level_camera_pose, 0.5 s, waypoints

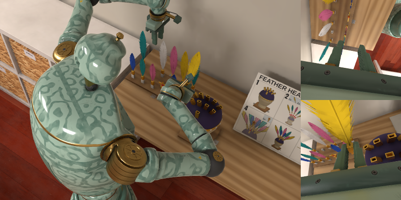R 153 1252 1053, 40 54 74, 82 16 -55, 13. L 33 1167 1238, 1 100 -1, -57 0 -82, 34. Base. Camera 1546, 0 79 61, 100 0 0
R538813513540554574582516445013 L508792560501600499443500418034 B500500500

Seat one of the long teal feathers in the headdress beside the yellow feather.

R564808491525548584573548451000 L495802594500600500443500418034
